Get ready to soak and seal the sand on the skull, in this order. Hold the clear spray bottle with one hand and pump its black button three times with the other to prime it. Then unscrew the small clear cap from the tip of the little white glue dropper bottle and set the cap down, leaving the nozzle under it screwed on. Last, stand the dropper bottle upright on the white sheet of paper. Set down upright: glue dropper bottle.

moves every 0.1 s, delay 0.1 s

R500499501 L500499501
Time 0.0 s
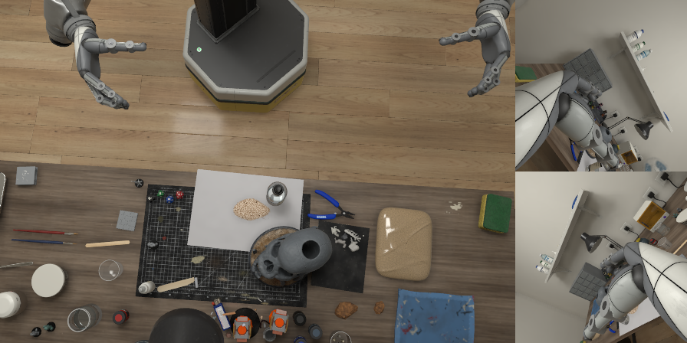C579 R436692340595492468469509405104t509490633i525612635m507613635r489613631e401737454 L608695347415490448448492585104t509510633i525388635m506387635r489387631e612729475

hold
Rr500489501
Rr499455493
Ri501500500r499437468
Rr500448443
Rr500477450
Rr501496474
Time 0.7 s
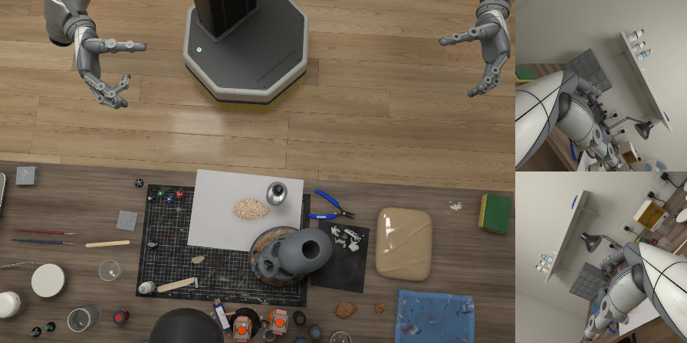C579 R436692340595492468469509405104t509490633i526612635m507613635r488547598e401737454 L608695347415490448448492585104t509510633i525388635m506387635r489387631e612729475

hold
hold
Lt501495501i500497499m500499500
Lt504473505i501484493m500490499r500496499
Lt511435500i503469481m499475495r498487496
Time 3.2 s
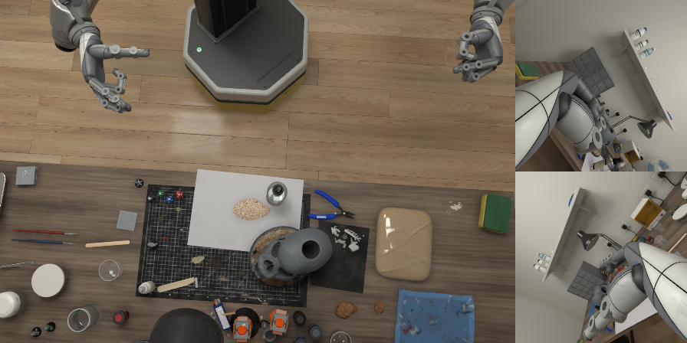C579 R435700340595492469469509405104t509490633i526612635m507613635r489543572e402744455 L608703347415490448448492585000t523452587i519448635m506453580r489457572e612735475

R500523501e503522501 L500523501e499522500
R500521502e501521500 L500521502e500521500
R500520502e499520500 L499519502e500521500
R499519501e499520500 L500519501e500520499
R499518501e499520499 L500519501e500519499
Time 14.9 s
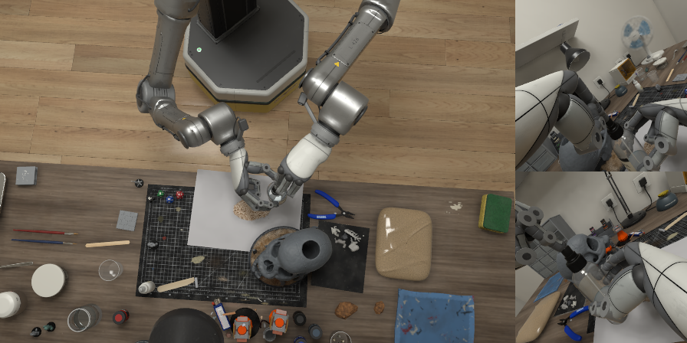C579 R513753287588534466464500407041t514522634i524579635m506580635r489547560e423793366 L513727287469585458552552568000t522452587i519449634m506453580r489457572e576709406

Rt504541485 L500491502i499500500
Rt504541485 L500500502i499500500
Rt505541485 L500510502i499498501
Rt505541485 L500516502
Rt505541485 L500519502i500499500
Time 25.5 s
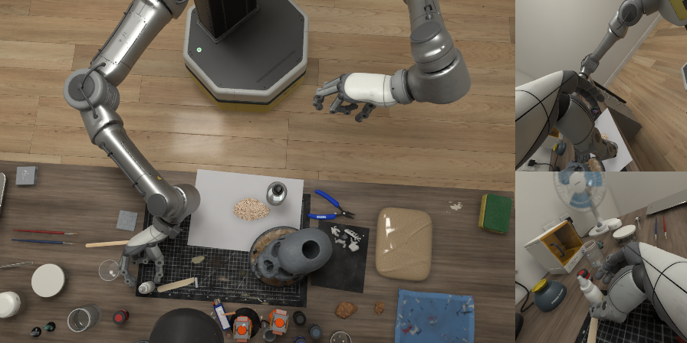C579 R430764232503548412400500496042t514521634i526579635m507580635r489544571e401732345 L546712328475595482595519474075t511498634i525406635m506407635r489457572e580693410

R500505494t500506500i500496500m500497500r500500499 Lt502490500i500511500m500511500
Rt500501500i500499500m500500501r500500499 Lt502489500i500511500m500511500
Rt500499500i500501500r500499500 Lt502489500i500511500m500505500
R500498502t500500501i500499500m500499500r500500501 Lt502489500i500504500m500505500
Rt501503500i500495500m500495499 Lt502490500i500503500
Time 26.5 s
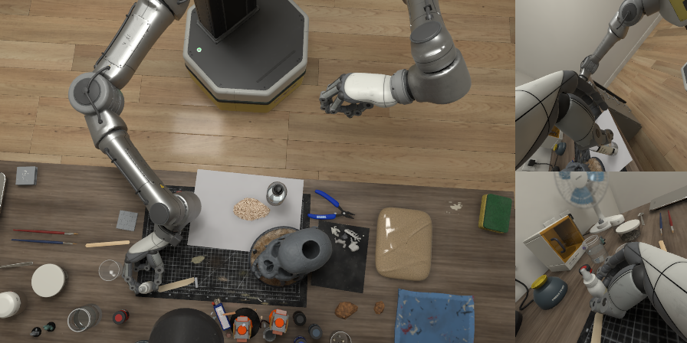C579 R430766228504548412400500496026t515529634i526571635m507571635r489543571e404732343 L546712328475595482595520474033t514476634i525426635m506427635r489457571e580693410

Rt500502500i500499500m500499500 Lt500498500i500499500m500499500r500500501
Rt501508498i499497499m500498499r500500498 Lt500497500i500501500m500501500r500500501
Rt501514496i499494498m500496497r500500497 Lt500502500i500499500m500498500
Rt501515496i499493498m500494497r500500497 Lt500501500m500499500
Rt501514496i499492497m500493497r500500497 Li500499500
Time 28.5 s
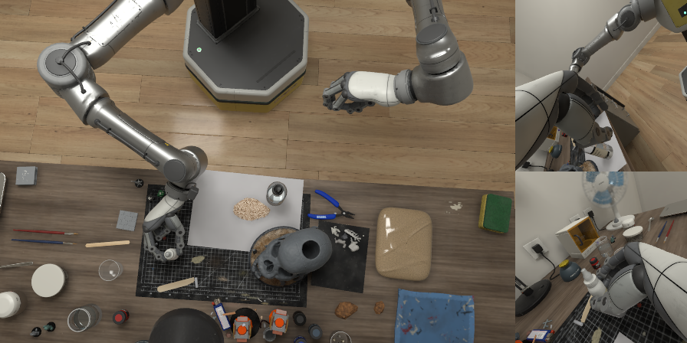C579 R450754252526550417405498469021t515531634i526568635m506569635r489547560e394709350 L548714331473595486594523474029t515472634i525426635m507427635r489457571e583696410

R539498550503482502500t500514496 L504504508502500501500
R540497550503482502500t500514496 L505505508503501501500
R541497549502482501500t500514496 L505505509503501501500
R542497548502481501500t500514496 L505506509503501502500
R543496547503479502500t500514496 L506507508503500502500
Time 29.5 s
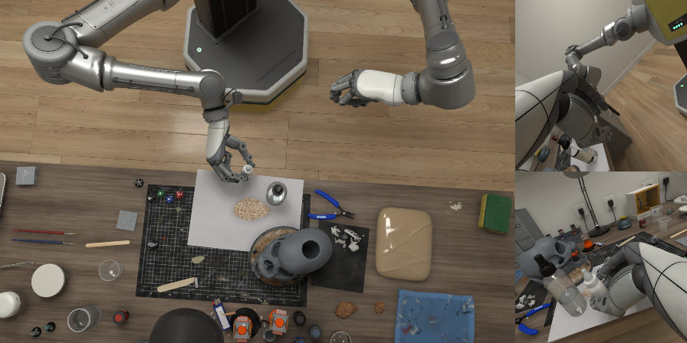C579 R496752303568560458449497414021t515531634i526568635m506569635r489547560e394698354 L553721337468595496592530474029t515472634i525426635m507427635r489457571e590704412

R548494534503472502500t500514496 L500507504e502500499
R547493530503472502500t500514496 L499506504e501501499
R547493527503472501500t500514496 L499505503e499502498
R546493525503472501500t500514496 L499504502500500500500e498503497
R545493524502473502500t500514496 L499504502
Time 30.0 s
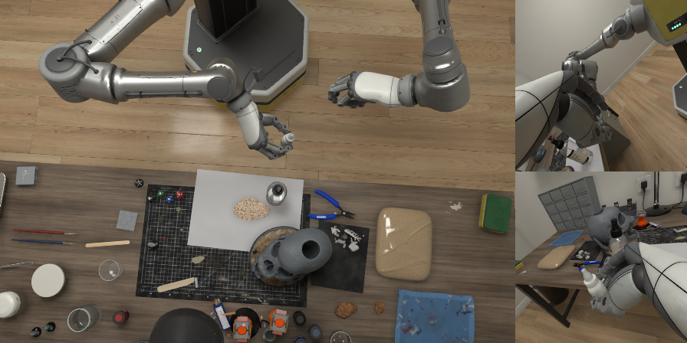C579 R522750322576565498496501400021t515531634i526568635m506569635r489547560e398710347 L553725338468595497592531474029t515472634i525426635m507427635r489457571e593705413

R544493523502474501500t500514496 L498504502
R538494521502477501500t500514496 L499503502
R530495517502482501500t500514496 L499502502
R522496512501487500500t500514496 L499501503
R515497508501492500500t500514496 L499501502
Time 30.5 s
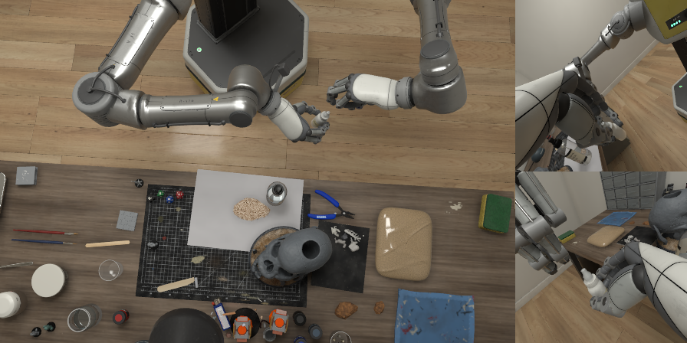C579 R542748334567567532538506408021t515531634i526568635m506569635r489547560e412722337 L552728338468595497592531474029t515472634i525426635m507427635r489457571e593707413

R507498505t500514496 L499500502
R502498503500499499500t500514496
Rt499514496
R500499501t499514496
Rt499514496
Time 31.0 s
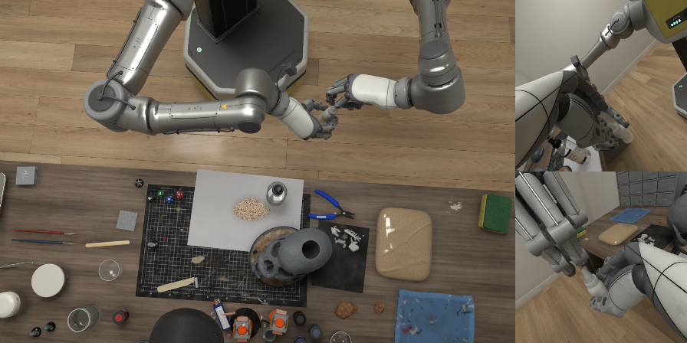C579 R546747336565567537545507411021t515531634i526568635m506569635r489547560e416724335 L552728338468595497592531474029t515472634i525426635m507427635r489457571e593707413

Rt499514496
R500499501t499514496
R500500501t499514496 L500498501
Rt499514496
R500499501t499514496 L500499502
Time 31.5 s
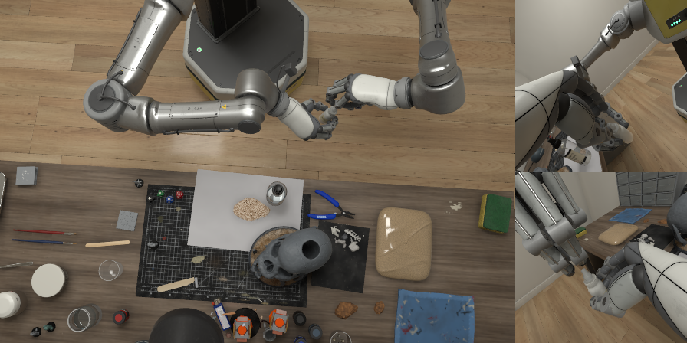C579 R546748336565566537545507411021t515531634i526568635m506569635r489547560e416725335 L552728338468595497592531474029t515472634i525426635m507427635r489457571e593707413

Rt499514496
Rt499514496 Lt500501500
Rt499514496 L499503501501500500500t500497500i500503500m500503500
Rt499514496 L497509499501501498500i500501500m500501500
Rt499514496 L495513499501501497500t501491499i500504499m500504499r500499498
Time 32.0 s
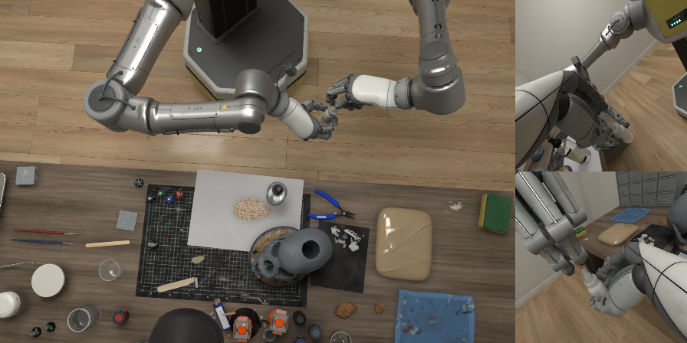C579 R546748336565566537545507411021t515531634i526568635m506569635r489547560e416725335 L552729338468595498592531475029t515472634i525427635m507427635r489457571e592707413

Rt499514496 L495513500501500498500t500500501i500502500m500502500r500499500
Rt499514496 L497512501t500501500i500501500m500501500r500500501
Rt499514496 L498511502t500495499i500503500m500503500r500501500
Rt499514496 L498507502t500499500i500501500m500501500r500501500
Rt499514496 Lt500498500m500501500
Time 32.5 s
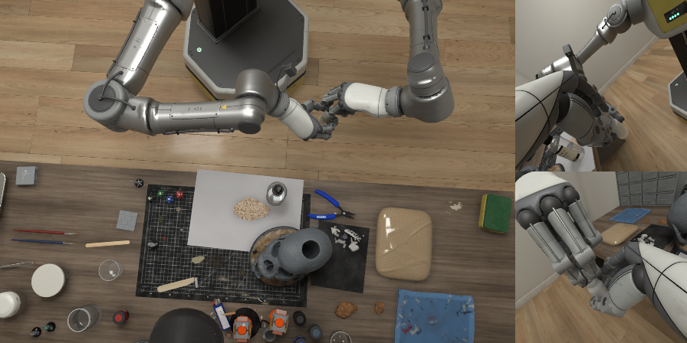C579 R546748336565566537545507411021t515531634i526568635m506569635r489547560e416725335 L550736337470595500592529474021t516467634i525431635m507431635r489456571e591711411

Rt499514496 Lt500491498i499505499m500505499r500499498
Rt499514496 Lt500499501i500502501m500502501r500499500
Rt499514496 Lt500499501i500503501m500503501r500500501
Rt499514496 Lt500500502i501503501m500504501
Rt498514496 Lt501496500i500506500m500505500
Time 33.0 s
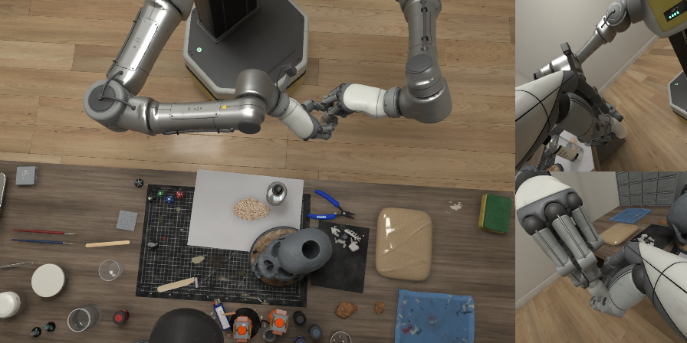C579 R546748336565566537545507411021t515531634i526568635m506569635r489547560e416725335 L550737337470596499592529474013t516463634i525434636m507434635r489456571e591711411

Rt498514496 Lt501495500i500507500m500506500
Rt498514496 Lt500499499i500507499m500501499
Rt498514496 Lt501494498i500503498m500503498
Rt498514496 Lt502485495i498505497m500507496r500500497
Rt498514496 Lt502481493i498506497m499508496
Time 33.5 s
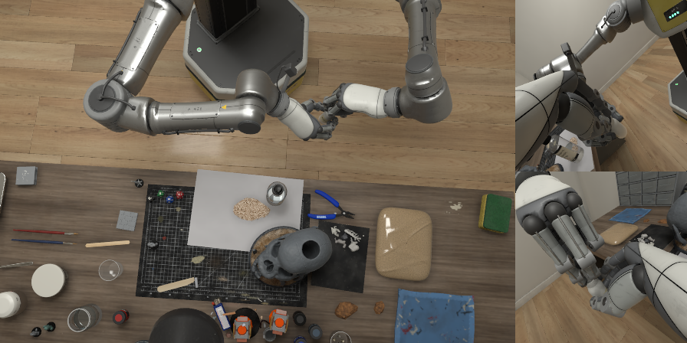C579 R546748336565566537545507411021t515531634i526568636m506569635r489547560e416725335 L550737337470595499592529474006t516462635i526441636m507438635r489457571e591711411

Rt498514496 Lt502483494r500500497
Rt498514496 Lt501484495i498508498r500500497
Rt498514496 Lt501485495i498508497m500509496r500500497
Rt498514496 Lt501485495r500500497
Rt498514496 Lt501485495r500499497
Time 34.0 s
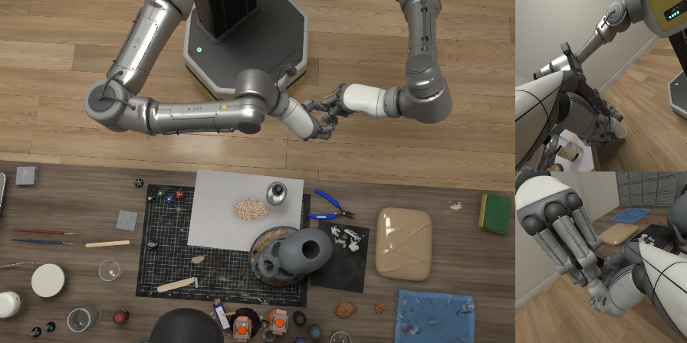C579 R546748336565566537545507411021t515531634i526568635m506569635r489547560e416725335 L550737337470595500592529474003t517459634i525440636m506438635r489457566e591711411

Rt498514496 Lt501485495r500499497
Rt498514496 L500499502500499500500t501485495r500499497
R500499502500501500500t498514496m500494498 L499499502501495500500t501484495
R500499502499502500500t498514496 L500499502502490500500t501484495i499507498r500499498
R500499502499503500500t498514496 L501499502502486500500t501484495m500508497e521504511
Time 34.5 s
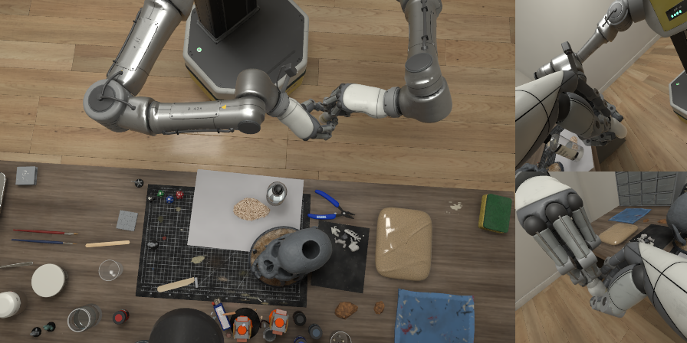C579 R546748336565566537544507411021t515531634i526568635m507569635r489547560e416725335 L549737337471596499593529478004t517460634i525441635m506439635r489455562e592712412

R500498502499504500500t498514496 L500499502503484501500t501484494r500498499
R500499503499505500500t498514496 L500499503504481501500t501484494i498507497m500509496
R500499502498506500500t498514496 L500499503504478501500t501481493i497508497m499511495
R499499502498506501500t498514496 L500499503504476501500t501479492i497509496m499512494
R499499503499506500500t498514496 L500499503505474501500t501478491i497510496m499513494
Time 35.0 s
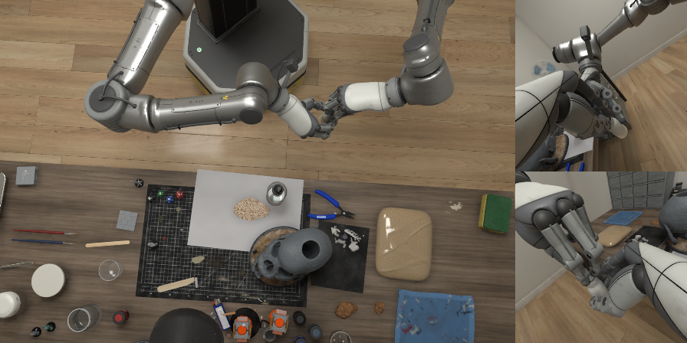C579 R546748336568567530537505407021t515531634i526568636m507569635r489547560e417724334 L550737337471596496595529510003t517459634i526441635m507438636r489453560e606715421

R500499503499507500500t497514496 L500499502506472502500t501478491
R500499502498508500500t497513496 L500499502505471502500t501478491i498510496m499512494e524490524
R500499503498508500500t497513496 L500499502505470501500t501479491
R500498503498507500500t497513496 L499498503506469501500t501479491
R499498503498507500500t497513496 L499498502506469501500t501480492
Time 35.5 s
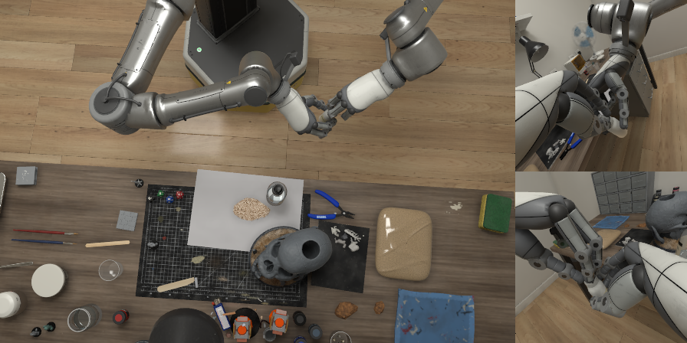C579 R546748336571567520524503403021t515531634i526568636m507569635r489547560e420725333 L550737337473596492576526559002t517458634i526441635m506438636r489453560e619711433

R500499503498508500500t497513496 L499498502506469501500t501480492
R500499503498508500500t497513496 L499499502506470502500t501480492
R500499503498507500500t497513496m500493497 L499499502505471502500t500480492
R500499502498507500500t497513497 L499498502505472501500t500480492
R500499502498507500500t497513497 L499499501505473501500t500480492
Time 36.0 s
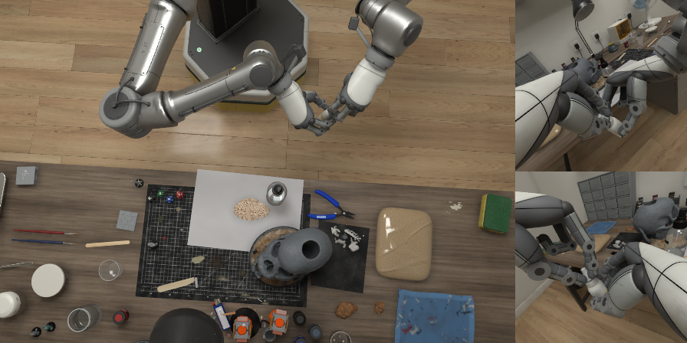C579 R546748336573568507510499401022t515531634i526568636m507569635r489547560e425727331 L549737337476596489531518593002t517458634i526441635m506438636r489453560e622698439

R500499502498506500500t497514497m500494498 L499499501505475501500t500480492
R500499503498505500500t497514496 L499499501505478501500t500480492
R500499503499505500500t497514496 L499498501504480500500t500480492
R500499502499504500500t497514496 L499498501504483500500t500486495i498507498m500509496
R500499502499504500500t497513496 L500499501503486500500t500496499i499502499m500503499
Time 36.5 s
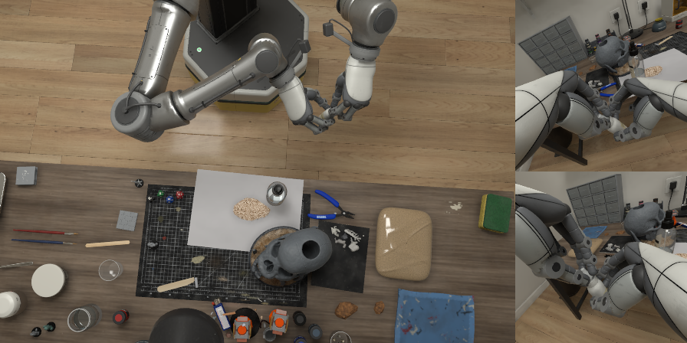C579 R546748336574567497499497400021t515531634i526568636m507569635r489547560e431729329 L549736337480597488487510599002t517458634i526441635m506438636r489453560e617695435

R500499502499503500500t497513496 L500499501502489500500t500501500i500499500m500499500
R501499502499502500500t497514496 L500499502502492500500
Rt497514497 L499499502501495500500i500499500m500499500
R500499502500501500500t497514497 L500499501501496500500t500500499m500499500
Rt497514497 L500499501t500502499i500497499m500497499
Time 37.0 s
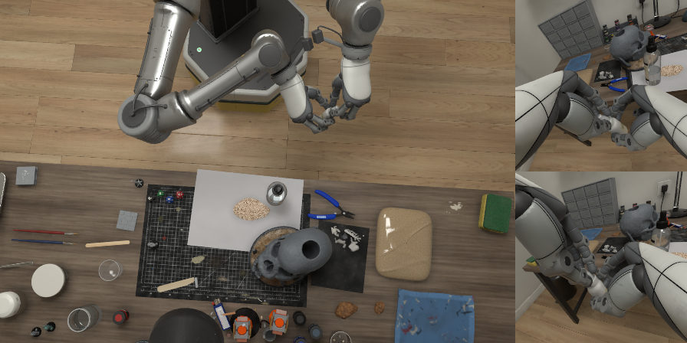C579 R546748336574567493495495400022t515531634i526568636m507569635r489547560e434730328 L549736337481598488469505595007t517461634i526439636m506437636r489453560e614692432

R500499501500499500500t497514496 L500499501499504500500t499506499i500492499m500494499r500502503e502501502
R500499500500497500500t497514496 L500499501497512500500t499507500i500492500m501495500r500503507e507504506
R500498500501495500500t497514496 L501499502496518499500t499504501i500496501m501498500r500503507
R500498501501494500500t497514496 L501499502495522499500r500501506
R500499500501494501500t497514496 L501499502494526500500r500500504
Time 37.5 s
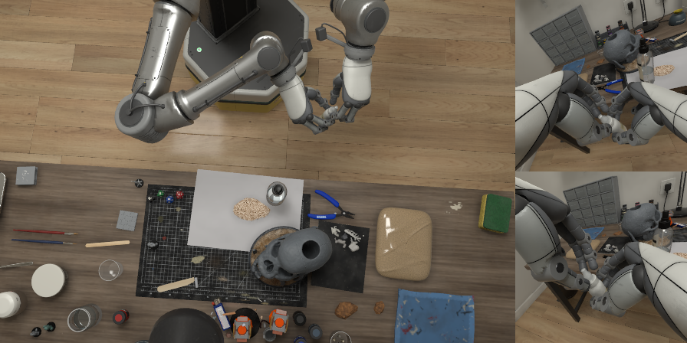C579 R546748336574567496498496400021t515531634i526568636m507569635r489547560e432729329 L549736337481597489482508598020t516468634i526431635m506431635r489456567e616693434

R500499500502493501500t497514496 L502499501494529500500r500500503
R500499500502492500500t497514496 L502500501493532499500
R499499499502491500500t497514496 L502499501492535499500
R500499499502491500500t497514496 L501499501492536500500
R500498499502491500500t497514496 L501499500492537500500
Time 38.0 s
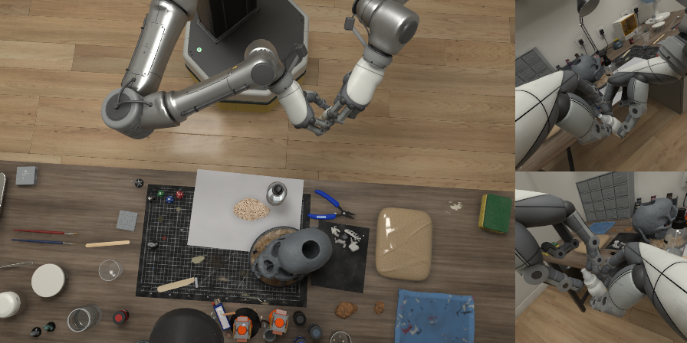C579 R546748336573568509512500401021t515531634i526568636m507569635r489547560e425727331 L549737337477597489537519591019t516467634i526432636m507431635r489457571e622699439

R500499500502490500500t497514496 L501499500492538499500
R500499499502490500500t497514496 L501499501492539499500
R500499500502491500500t497514496 L500499501492538499500
R500499500502492500500t497514496 L499499501493536499500
R500498500502492500500t497514496 L499499501494533499500
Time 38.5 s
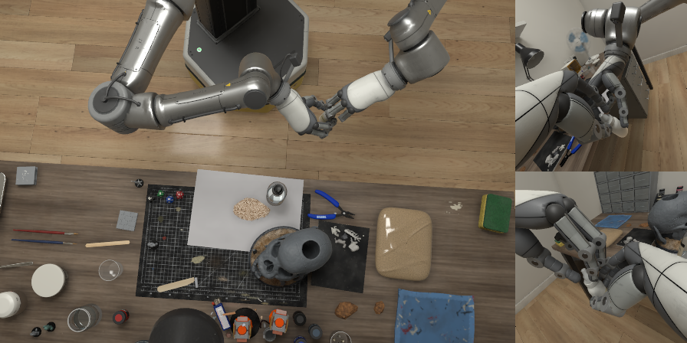C579 R546748336569568524529504404021t515531634i526568636m507569635r489547560e418724334 L550737337472596492586529542019t516467634i526432636m507431635r489457571e616713429

R500498500501492500500t497514496 L499499501495531499500
R500499500501493500500t497514496 L499499501495528499500
R500499500501494499500t498514496 L499499502496524499500
R501499501501495499500t498514496 L500499502497519498500
R501498501501497500500t498514496 L500499502497514498500
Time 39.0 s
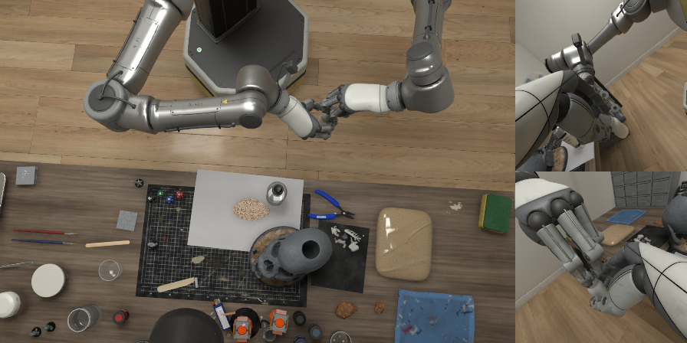C579 R546748336565567535542506409021t515531634i526568636m507569635r489547560e416724335 L550737336470595497595530488019t516467634i526432636m507431635r489457571e598713415

Rt498514496 L500499502499508499500
Rt498514496
R500499501t498514496
Rt498514496
Rt498514496 Lt500498500i500502500m500502500
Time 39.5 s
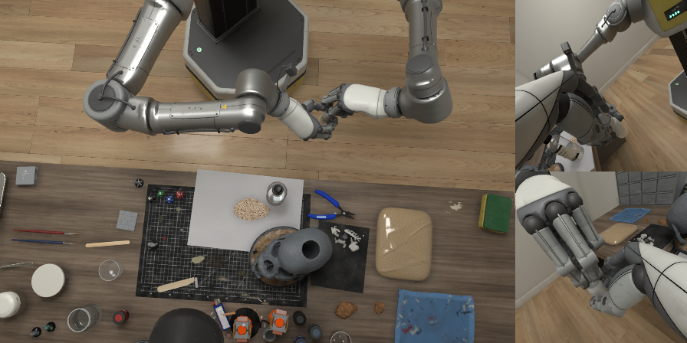C579 R546748336564567537544507411021t515531634i526568636m507569635r489547560e416724335 L550736336470596499592529475019t516467634i526432636m507431635r489457571e591710412

Rt498513496 L499499502t500497499m500501499
Rt497513496i499493498 Lt501493498i499504499m500503499r500500498
Rt497513496 Lt500497500i500503500m500503500r500500501
Rt497513497 Lt500498501i500505500m500503501r500500501
Rt498513497i499494498m499494498 Lt500499501i500504500m500503501
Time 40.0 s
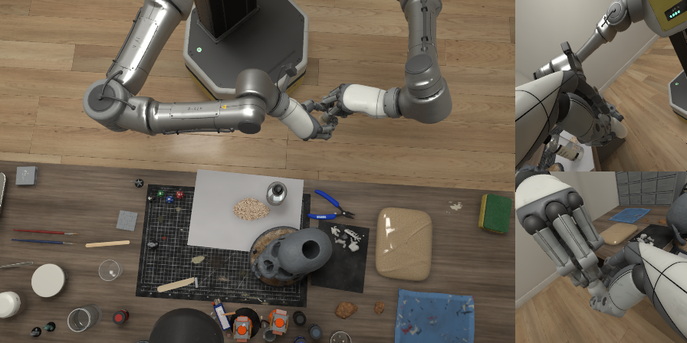C579 R546748336564567537544507411022t515531634i526568635m507569635r489547560e416724335 L550736336471596499593528475011t517462633i526436635m507434635r489457570e591710411

Rt498513497 Lt501497500i500506500m500504500
Rt498513496 Lt501496500i500501500m500505500
Rt498513496 Lt500499500i500501500m500501500
Rt497512496 Lt500495498i499503498m500502498r500500499
Rt497512497 Lt501490497i498506498m500504498r500500497
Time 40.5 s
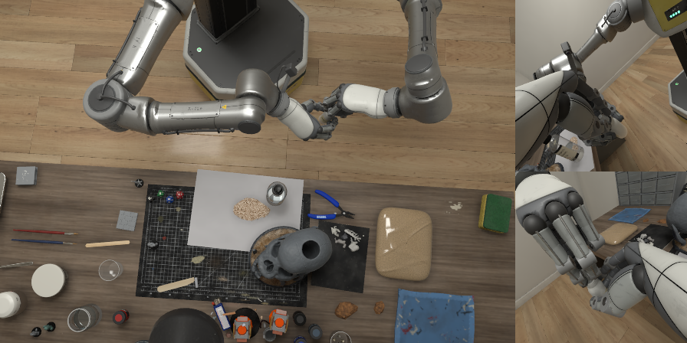C579 R546748336564567537544507411022t515531634i526568635m507569635r489547560e416724335 L550736336471596499593528475007t516462635i526439636m507438636r489457572e591710411

Rt497512497 Lt501491497m500504498
Rt497512497 L499499503500499500500t501491497r500500497
R500499502500501500500t497513497 L499499503501495500500t500492497i499505498r500500497e507500504
R500499502499502500500t497513497 L500499503502490500500t500492497r500500497
R500499502499503500500t497513497 L501499502502486501500t500491497m500504498r500500497
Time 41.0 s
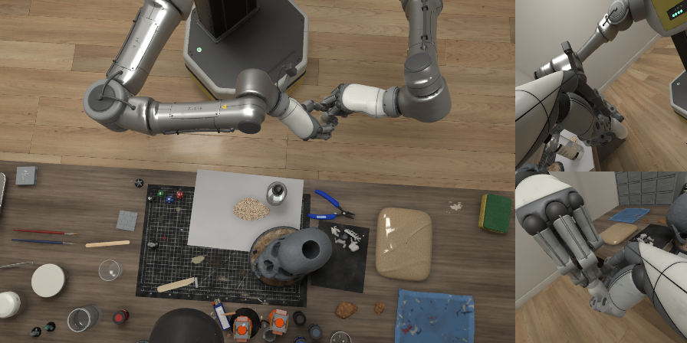C579 R546748336565567537544507410022t515530634i526568635m507569635r489547560e416724335 L549737337471596499593528478005t517460634i525440636m507438635r489457567e593710412

R500499503499504500500t497513497 L501499502503483501500t501490497i499505498m500505498r500499497
R500499503499505500500t497513496 L501499503504481501500t501489497i499506498r500499497
R499499502498506500500t497513497 L500499503504478501500t501488496m499506497r500499497
R499499502498506500500t497513497 L500499503505475502500t501488496e528503521
R500499503498507500500t497513497 L500499503505473502500t500489496r500499498
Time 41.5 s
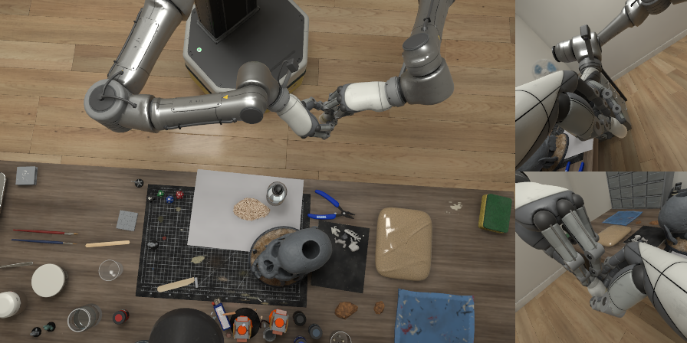C579 R546748336568567530536505407022t515531634i526568635m507569635r489547560e417724334 L550737337471596496595529511004t517460634i526440635m507438635r489455562e606714421

R500499503498507500500t497513496 L500498502505472501500t500489497
R500499502498507500500t497513496 L500498502506470501500t500489497r500498499
R499499503498508500500t497513496 L499498503506469502500t500489497e519477522
R499499503498508500500t497513497 L499498503506468501500t500489496
R500499503498508500500t497512497 L500498502506468501500t500488496
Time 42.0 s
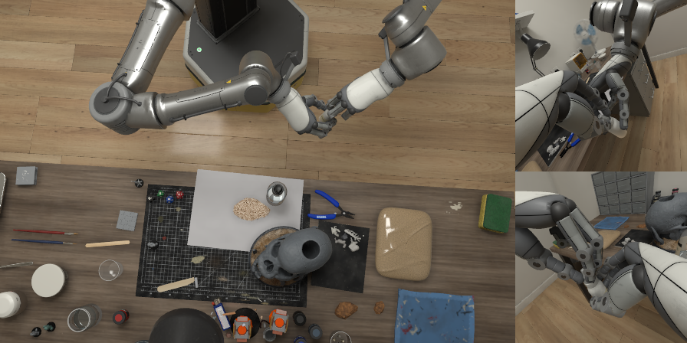C579 R546748336571568519524502403022t515531634i526568635m507569635r489547560e420725333 L549737337472596492574526562004t517460634i526440635m506438635r489453560e619708434

R500499503498508500500t497513497 L499498502506468501500t500489496
R500499502498508500500t497513497 L499498502506469501500t500489496
R500499502498507500500t497513497 L499498502505470501500t500489496e496484501
R500499503499507500500t497513496 L499499502505471501500t500489496m500505498
R500499503499507500500t497513496 L499498501505472501500t500489496
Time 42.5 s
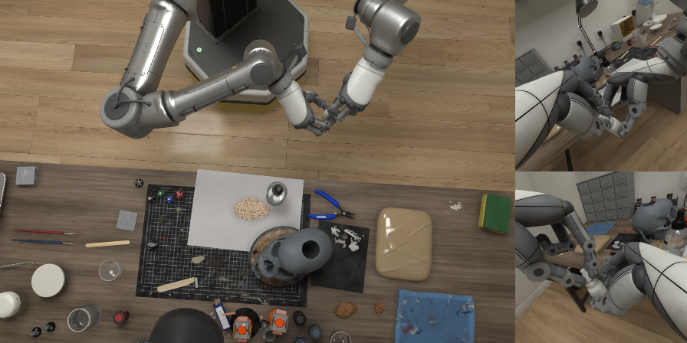C579 R546748336573568506509499400022t515531635i526568635m507569635r489547560e426727331 L549736337477597489527517595004t517460634i526440635m506438635r489453560e620692439

R500499502498506500500t497513496 L499498501505474501500t500489496
R500499502498506500500t497513497 L499499501505477501500t500489497
R500499502499505500500t497513497 L499499501504480501500t500489497
R501499502499504500500t497513497 L499499501504482500500t500489497
R500499502499504500500t497513496 L499499502503485500500t500489496e488490492
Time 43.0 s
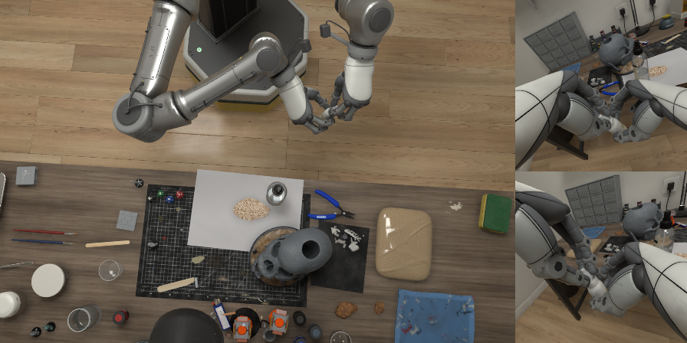C579 R546748336574567496498497400022t515531634i526568635m507569635r489547560e432729329 L549736337480597488481508598004t517460634i526440635m507438635r489453560e616688435

R500499502499503500500t497513496 L499498501502489500500t500489496
Rt497513496 Lt500489496
Rt497513497 Lt499489497
Rt497513497 Lt499489497
Rt497513497 L500499502500500500500t499489496
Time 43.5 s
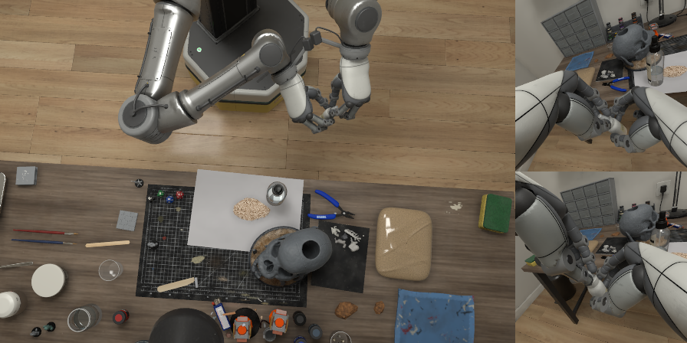C579 R546748336573567492494495400022t515531634i526568635m507569635r489547560e435730328 L549736337482598488466505594004t517460634i526440635m507438635r489453560e612685433

Rt497513496 Lt499489496
Rt497513496 Lt499489496
Rt497513496 Lt499489496
Rt497513497 L501498501t499489496
Rt497513497 L501497501t499489496
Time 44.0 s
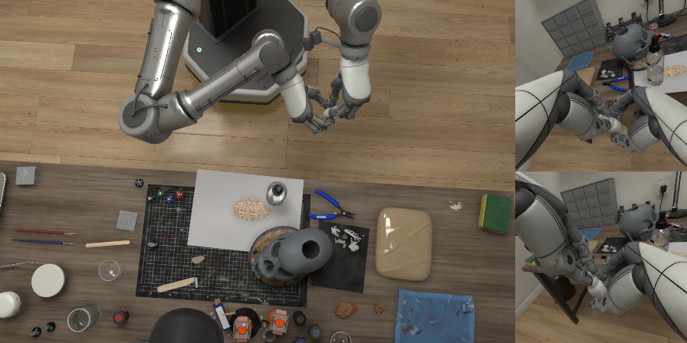C579 R546748336573567492494495400022t515531634i526568635m507569635r489547560e435730328 L549736337482598488466505594004t517460634i526440635m507438635r489453560e612685433

Rt497513497 L501496502t499489497
Rt497513497 L501495502t499489497
Rt497513496 L501494502t499489497
Rt497513496 L501494501t499489496
Rt497513496 L501493501t499489496
